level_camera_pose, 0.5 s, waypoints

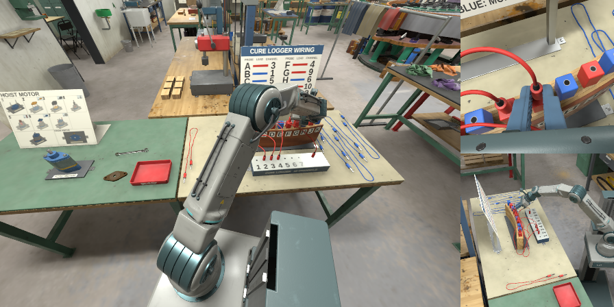R 343 489 700, 13 68 73, 98 0 -18, 12. Base. Head -77 47. Camera 680, 0 73 68, 100 0 0
R586622425513568573598500482012 B500500500 E500500

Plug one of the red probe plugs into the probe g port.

R586624425512570570598501482000
